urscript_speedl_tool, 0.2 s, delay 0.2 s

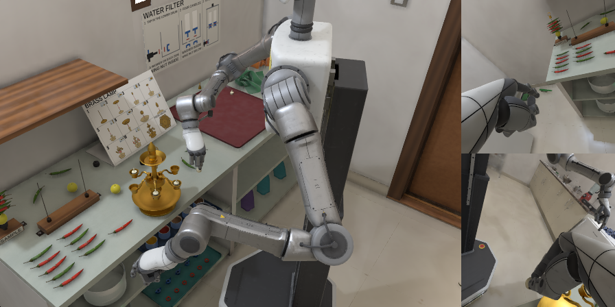R -94 1018 1283, 1 100 1, 26 0 -97, 0, tips 17 40 135, 18 55 135, 7 47 71, -11 45 63. L -177 986 733, 0 100 0, 100 0 -3, 0, tips 27 -85 102, 31 -119 131, 6 -43 70, -11 -41 64. Base. Camera 1189, 1 60 80, 100 -2 0

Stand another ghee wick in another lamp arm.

speedl(in_tool([-0.184, 0.206, -0.034, 0.00, 0.00, 0.00]), a=5) # right
rq_move(255) # right
set_thumb([0.000, 0.000, 0.000]) # right
set_index([0.000, 0.000, 0.000]) # right
set_middle([0.000, 0.000, 0.000]) # right
set_ring([0.000, 0.000, 0.000]) # right
speedl(in_tool([0.000, 0.000, 0.000, 0.00, 0.00, 0.00]), a=5) # left
rq_move(255) # left
set_thumb([0.000, 0.000, 0.000]) # left
set_index([0.000, 0.000, 0.000]) # left
set_middle([0.000, 0.000, 0.000]) # left
set_ring([0.000, 0.000, 0.000]) # left
set_base([0.000, 0.000, 0.00])
